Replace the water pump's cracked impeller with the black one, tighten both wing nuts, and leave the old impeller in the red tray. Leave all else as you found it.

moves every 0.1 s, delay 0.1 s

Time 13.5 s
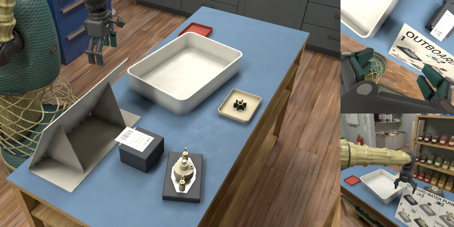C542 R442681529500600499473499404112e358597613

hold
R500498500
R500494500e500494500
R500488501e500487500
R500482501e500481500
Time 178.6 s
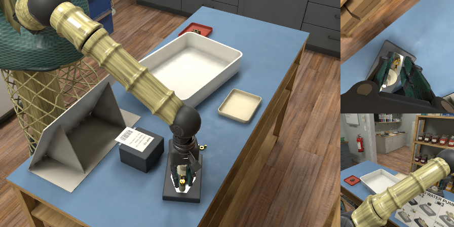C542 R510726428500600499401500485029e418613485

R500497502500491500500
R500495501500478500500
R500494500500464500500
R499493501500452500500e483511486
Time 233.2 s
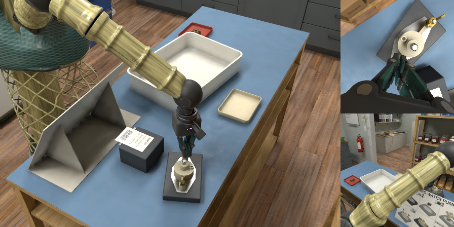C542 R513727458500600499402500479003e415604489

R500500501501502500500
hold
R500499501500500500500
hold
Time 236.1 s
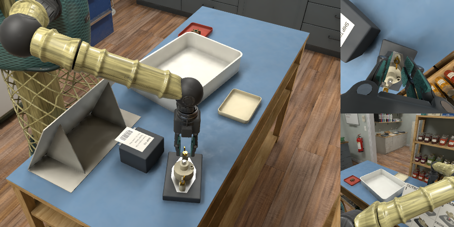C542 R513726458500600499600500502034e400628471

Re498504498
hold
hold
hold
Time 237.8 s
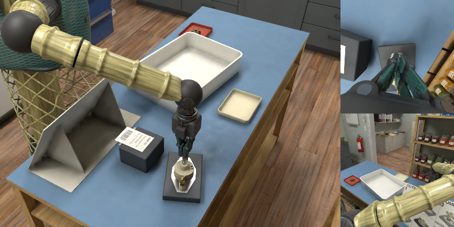C542 R513727458500600500584500446003e401626472

R500499502500552500500
R500499502500552500500
R500499502500553500500e508484510
R500499502500553500500
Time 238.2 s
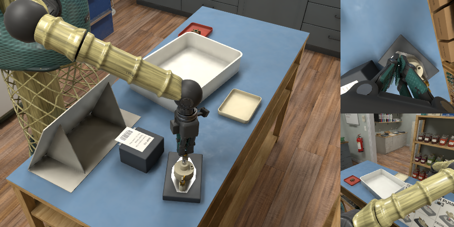C542 R513727458500600500522500402003e404619476

R500499501500552500500
R500499502500552500500e511483513
R500499502500552500500
R500499502500553500500
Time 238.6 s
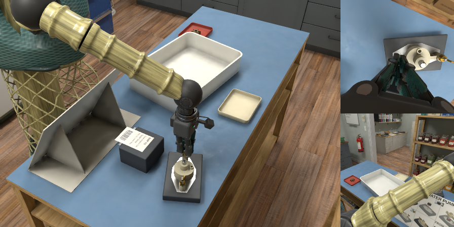C542 R513727458500600500447500415003e408612481

R500499502500553500500e516482519
R500499502500552501500
R500499501500539501500
R500499501500518501500
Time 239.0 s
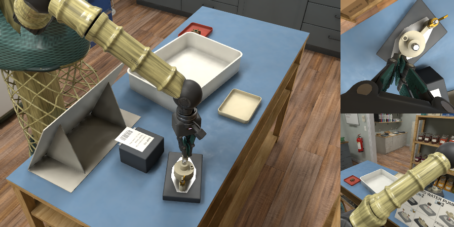C542 R513727458501600500403500476003e415605489

hold
hold
R500499501500500500528
hold
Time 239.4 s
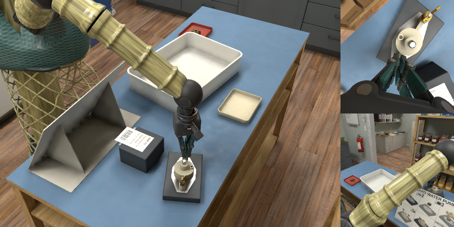C542 R513727458500600500401500484003e417603491

hold
hold
R499499501500497500500e496503495
R500497501500485500500
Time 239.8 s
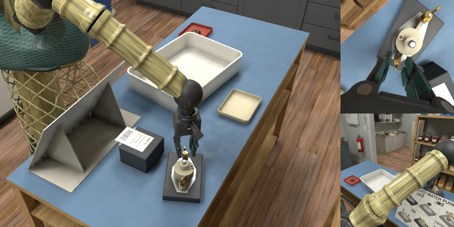C542 R513727458500600500401500484034e417603491

R500494501500471500500
R500493500500457500500
R500493501500448500500e480517480
R500495500500443499500e480521478
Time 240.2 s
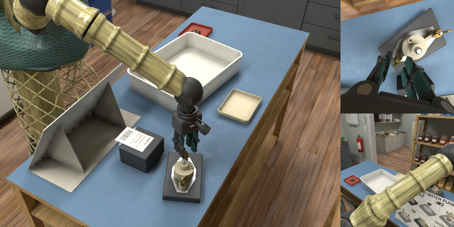C542 R513725458500600500421500439034e413606487

R500497500500442499500e483521481
R500499500500444500500
R500499501500445500500e489519486
R500499501500445500500
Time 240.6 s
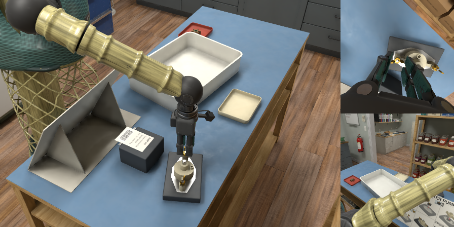C542 R513724458500600500493500400034e405614479

R499499501500445500500e491518488
R500500501500445500500
R500500501500446500500e492516491
R500501500499446499500
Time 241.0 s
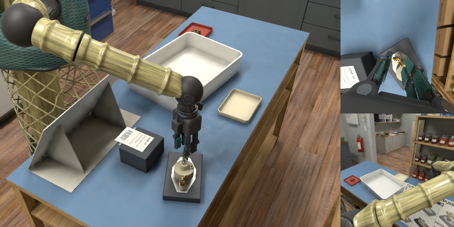C542 R513724458500600500568500427034e401622474

R500502501500447499500
R500505501500450500500e496515493
R500508501500454500500e497515494
R500507500500467500500e498510496
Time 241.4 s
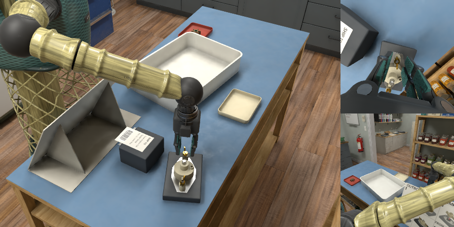C542 R513726458500600500600500495034e399628470

R500502500500485500500
R500499501
hold
R500499502500500500466
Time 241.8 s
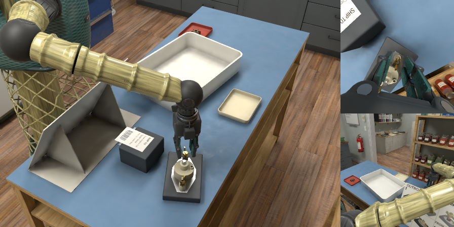C542 R513727458500600500599500516034e399631469

hold
hold
hold
hold
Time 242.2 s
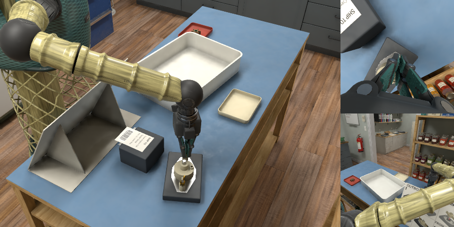C542 R513727458500600500599500516003e399631469

R500499500499514499500
R500499500499535500500
R500499500500548500500e504490505
R500499500500553500500
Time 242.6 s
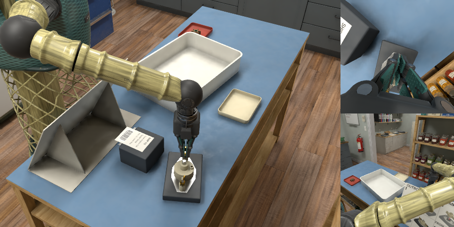C542 R513727458500600500599500483003e400629470

R500499500500553500500e506487507
R500499500500553500500
R500499501500553500500e507486508
R500499501500553501500
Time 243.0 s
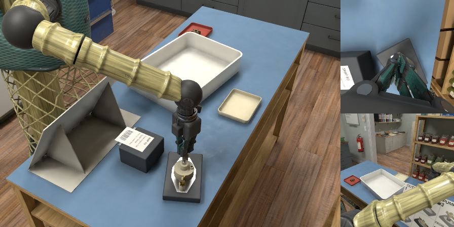C542 R513727458501600500565500424003e402623473

R500499501500553501500e509485510
R500499501500553501500
R499499501500552501500e511484512
R499499501500553501500
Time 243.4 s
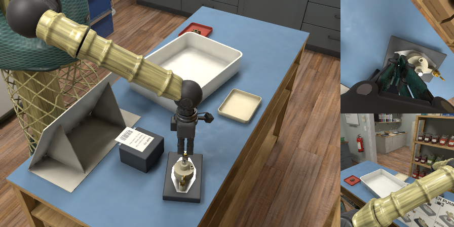C542 R513727458501600500492500400003e405617477

R499500501500552501500e514482516
R500500502500553501500
R500500502500552501500e517482518
R500500502500552501500
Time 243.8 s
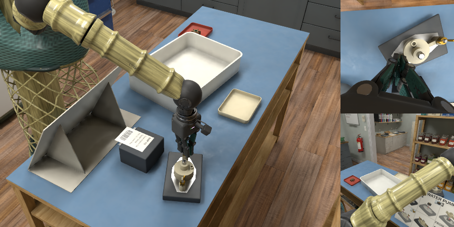C542 R513727458501600500418501443003e411609484

R500500501501539501500
R500500501501518501500
hold
hold
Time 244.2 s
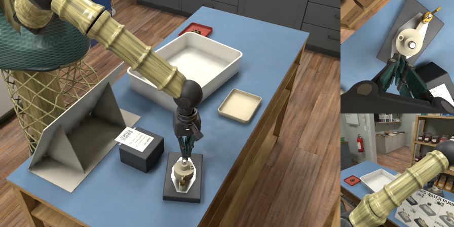C542 R513727458500600499401500484003e416603490

R500499502500500500528
hold
hold
hold
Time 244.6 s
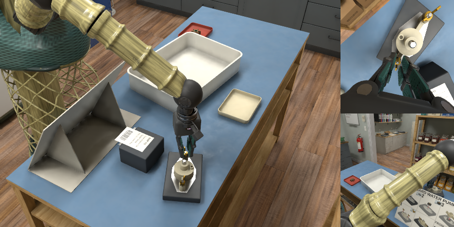C542 R513727458500600499401500484029e417603491

hold
hold
R500499501500497500500e496503496
R500497500500486500500e492507491
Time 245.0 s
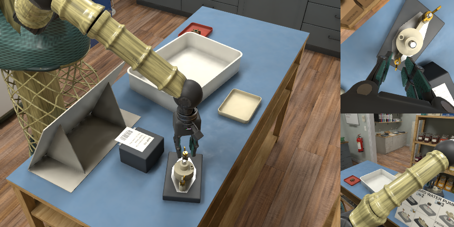C542 R513727458500600500401500484034e417603490

R499495500500472500500
R499493500500457500500
R500493501500447500500e482517481
R500495501500443500500e482521480
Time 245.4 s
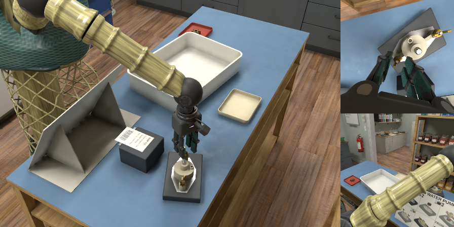C542 R513725458500600500421500439034e412606486

R500498500500443500500e484521482
R500499500500444500500
R500499501500444500500
R500499501500445500500e488519487
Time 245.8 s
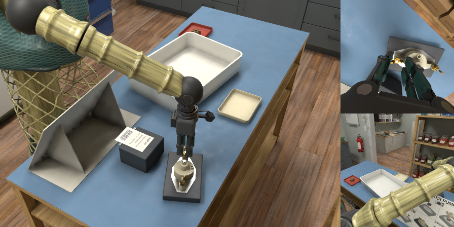C542 R513724458500600500493500400034e405615478

R500499501500445499500
R500500500500447499500
R500499501500447500500e493514492
R500500501499447500500
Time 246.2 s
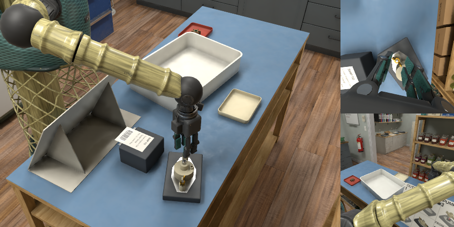C542 R513724458500600500568500426034e401622473

R500502501500448500500e495515493
R500505501500450500500
R500508500500454500500
R500507501500466500500e498509496
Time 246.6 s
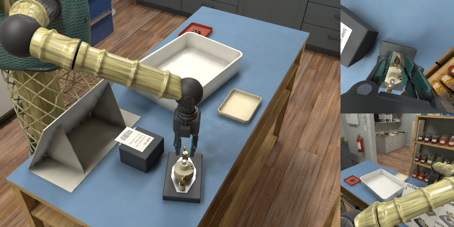C542 R513726458500600500600500493034e399628471

R500503501500483500500e498507497
hold
hold
hold
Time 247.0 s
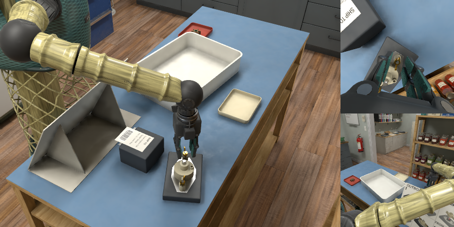C542 R513727458500600500599500516034e399631469

R500499501500500500466
hold
hold
hold
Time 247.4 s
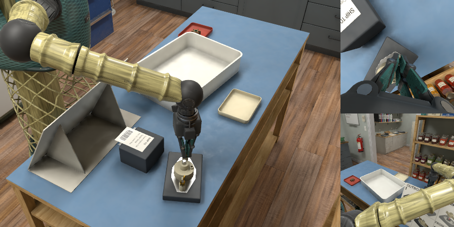C542 R513727458500600500599500516003e399631469

R500499501
hold
R500499501500512499500
R500499501500533499500
R500499501500548500500e504489505
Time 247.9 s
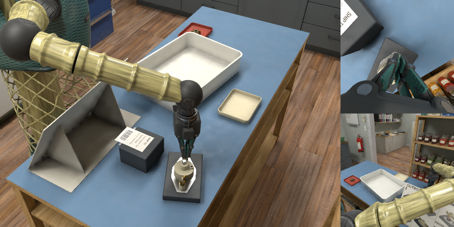C542 R513727458501600500600499503003e399631470

R500499501500552501500
R500499501500552500500e506488506
R500500501500553500500
R500500501500553500500e507487508
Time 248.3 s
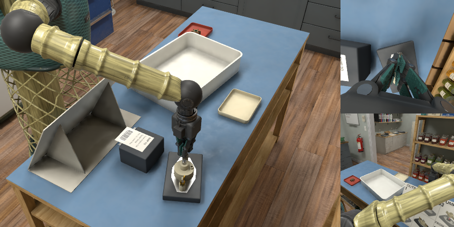C542 R513727458501600500573500432003e401625472

R500500501500552500500
R501500501500553500500e508486509
R501500501500553501500
R501500501500553500500
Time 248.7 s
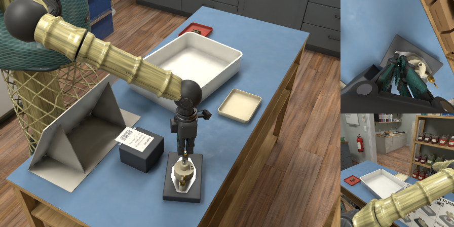C542 R513727458500600500504500400003e404619476

R501500501500552500500e512483513
R500500500500553501500
R500500500500553501500e514483516
R501500501500552501500
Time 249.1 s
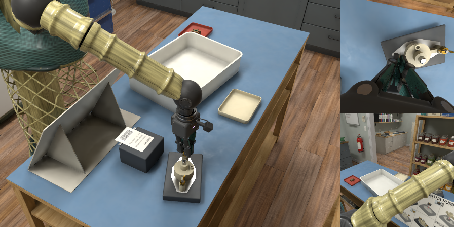C542 R513727458501600500432500427003e409611481

R501500501500552501500
R501500500500541500500e514487515
R500500500500521500500
hold
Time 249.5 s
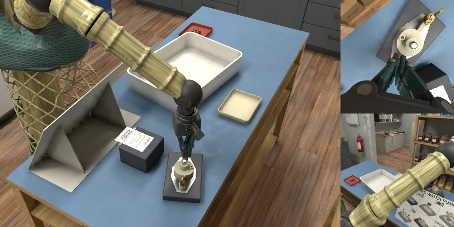C542 R513727458500600499402500483003e415604489

hold
R500500500500500500528
hold
hold
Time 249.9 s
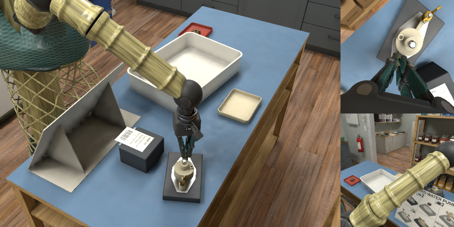C542 R513727458500600499401500485017e416604489

R500499501
R500498501500497500500
R500496501500486500500
R500494501500473500500
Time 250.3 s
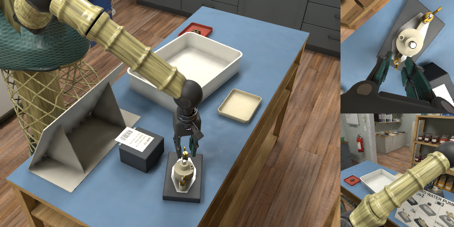C542 R513727458500600500401500483034e416604489

R500493501500459500500e484513484
R500493501500448500500e481517481
R499495500500444500500e483519481
R500497500500443500500e485519483
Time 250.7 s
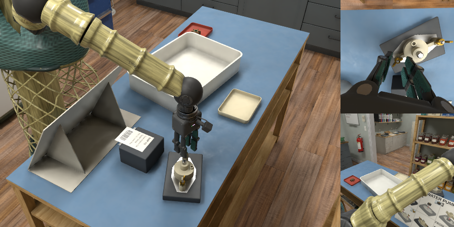C542 R513724458500600500434500425034e409609483

R500498501500444500500
R500499501500444500500e489519487
R500499501500444500500
R500500500500445499500e490518488
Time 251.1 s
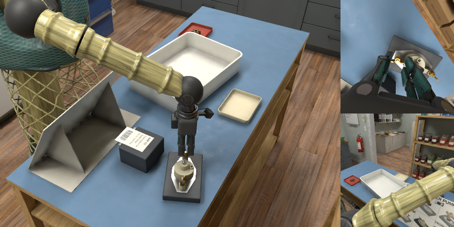C542 R513724458500600500502500400034e404617477

R500499501500447499500
R499500501499447500500e493516491
R500500501499448500500
R500502500500448500500
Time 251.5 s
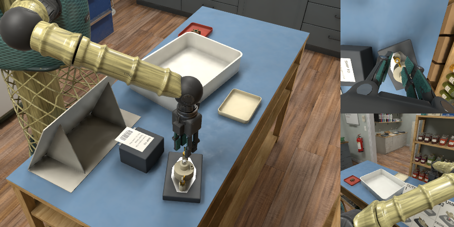C542 R513724458500600500580500440034e400624472

R500504500500450500500e496514493
R500508501500453500500e496516493
R500508501500464500500
R500504501500482500500
